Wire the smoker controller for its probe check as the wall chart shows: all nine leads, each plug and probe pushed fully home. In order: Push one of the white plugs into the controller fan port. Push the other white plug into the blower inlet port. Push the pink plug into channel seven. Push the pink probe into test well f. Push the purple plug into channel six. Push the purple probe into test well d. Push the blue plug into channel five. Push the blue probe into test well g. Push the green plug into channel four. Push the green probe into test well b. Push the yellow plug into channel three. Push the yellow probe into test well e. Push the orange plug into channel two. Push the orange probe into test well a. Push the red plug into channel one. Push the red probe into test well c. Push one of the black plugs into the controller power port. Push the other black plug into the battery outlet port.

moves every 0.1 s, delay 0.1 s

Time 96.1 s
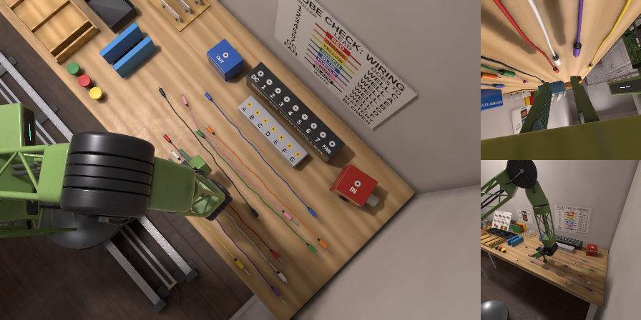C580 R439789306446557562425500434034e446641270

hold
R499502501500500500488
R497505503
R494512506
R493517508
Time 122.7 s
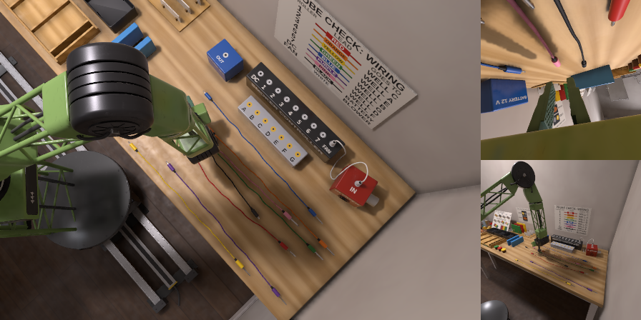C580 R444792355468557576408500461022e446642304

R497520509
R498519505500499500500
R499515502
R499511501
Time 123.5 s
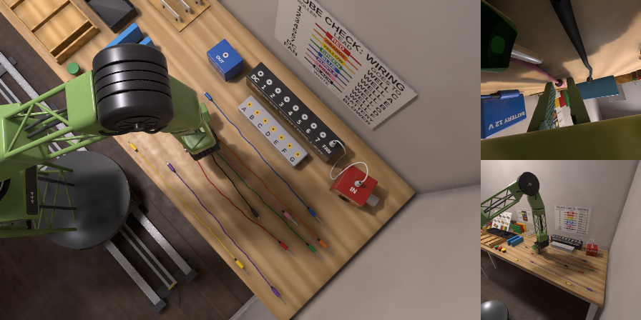C580 R443801357467557575409500459014e451650308

R500502501
hold
hold
hold
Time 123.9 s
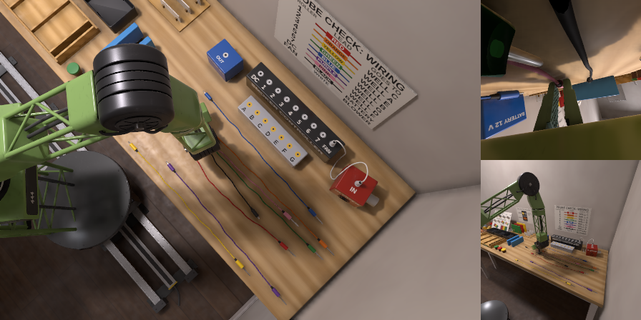C580 R443801358467557575409500459011e451651308

hold
R500499501
R500493501
R501481500
R503469498499499500500
R512462495495497498500
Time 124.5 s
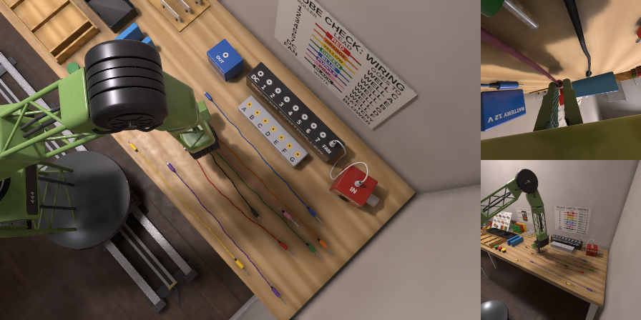C580 R444794357467558574409500459011e446643307

R523458492492495496500
R537457487487492493500
R549457483483490490500
R556457481481488488500
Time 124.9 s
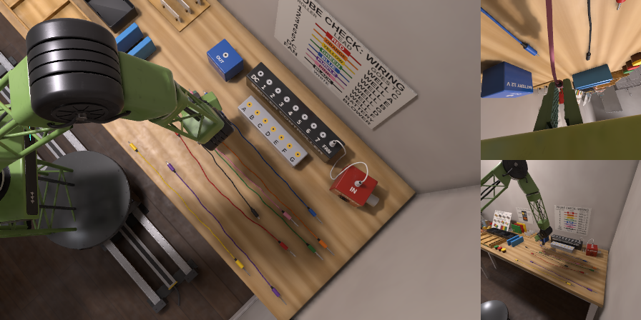C580 R459776352465573559414500449011e432625306

R559458479480487487500
R560461479481487486500
R560466480481488484500
R560477480482488483500
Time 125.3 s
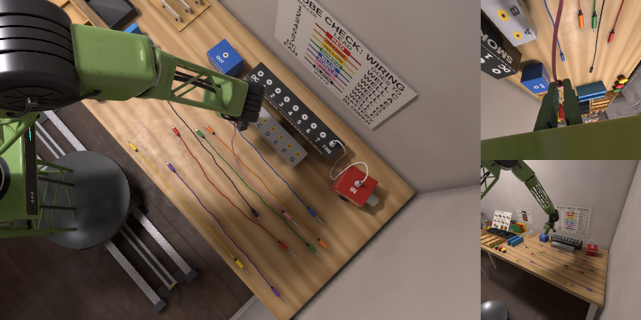C580 R484758343474592530425500434011e423615308

R561488480483487483500
R562497479484487482500
R561500479484487481500
R560501480485487480500
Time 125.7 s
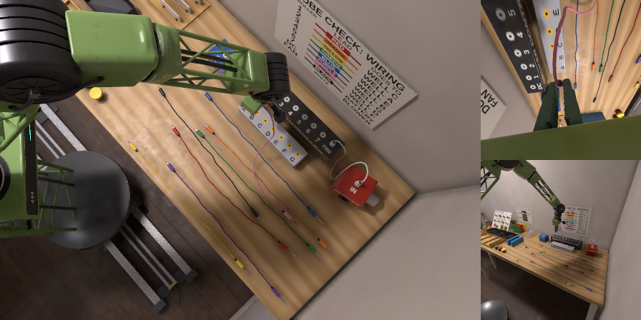C580 R510755333496600504439500421011e426618311

R561501480486487479500
R561501480487487478500
R560502480488487478500
R556502482490488480500
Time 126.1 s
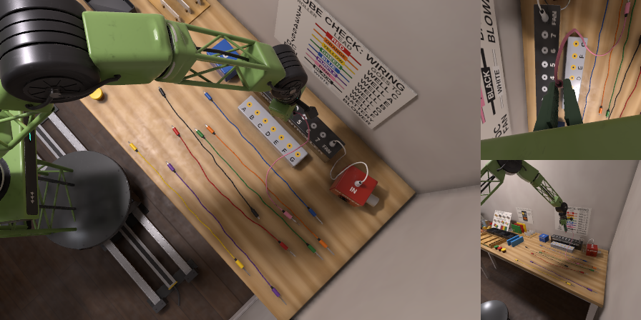C580 R536755324526596487455500411011e430624313

R552501483492489481500
R544505486494491483500
R534512489495492486500
R522521493497495491500
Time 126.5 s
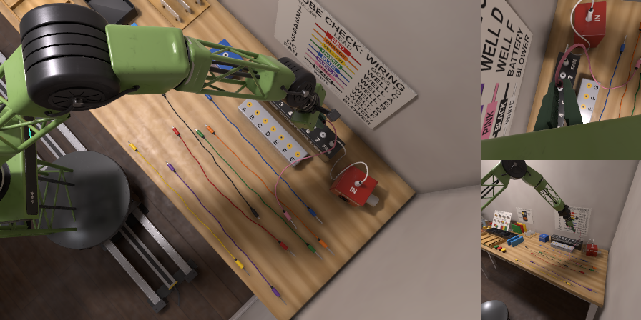C580 R555756318550585483468500405011e436630311

R511529497498497495500
R504533499
R500531500
R500525500
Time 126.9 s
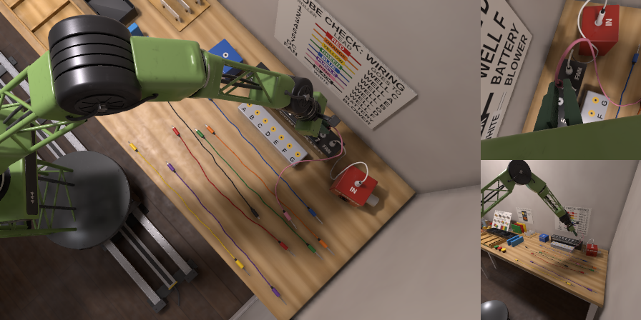C580 R558769317554582483470500405011e441637312

R499519500
R499512500
R500506499
hold
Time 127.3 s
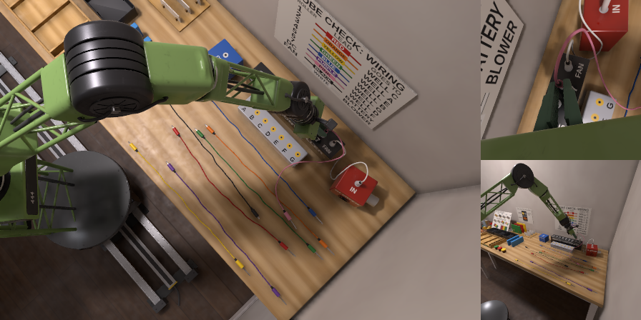C580 R558775317554582483470500404011e444641312

R500501500
hold
hold
hold
hold
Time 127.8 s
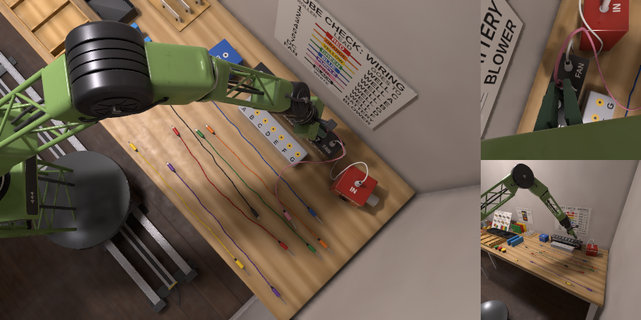C580 R558775317554582483470500405011e444641312

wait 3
R500501500500500499500
R500503500
R500506500500500499500
R500508500500500499500
R500511500
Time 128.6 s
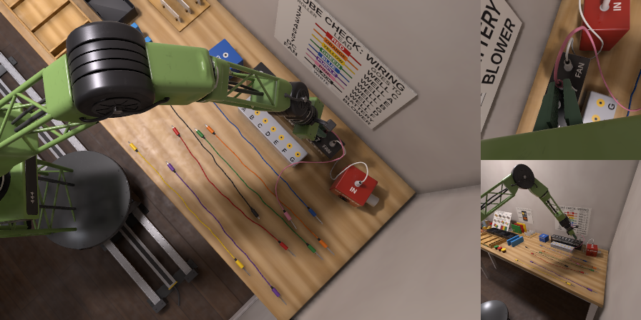C580 R558777317555581483470500405011e444642312

R500512500
R500514500
R500513500
R500513500
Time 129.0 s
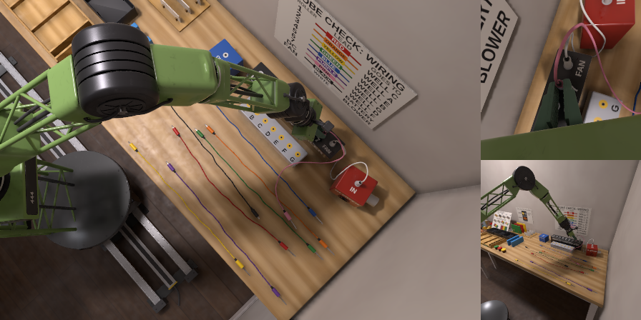C580 R558780317557581483470501405011e446644313

R500509500500500501500
hold
hold
R500506499
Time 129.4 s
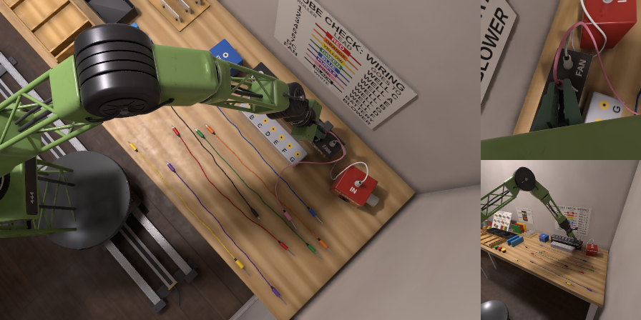C580 R558780317557580482470500405011e446644313

R500504499
R500502500
R500499500
hold
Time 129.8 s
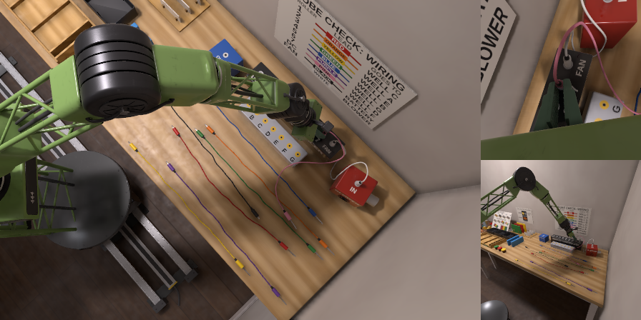C580 R558780317556581482470500405011e446644313

hold
R500499500500500500513
hold
hold
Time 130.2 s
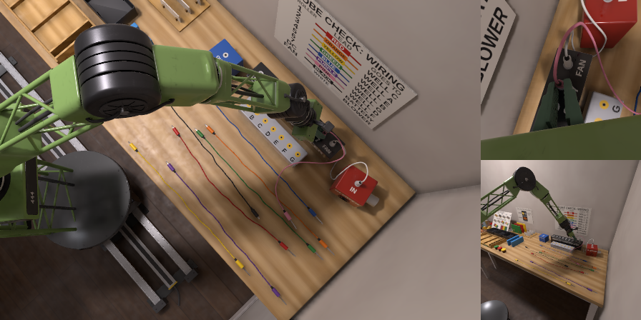C580 R558780317556581483470500405023e446644313

hold
R500500500
R498497500
R495492501
R489481503
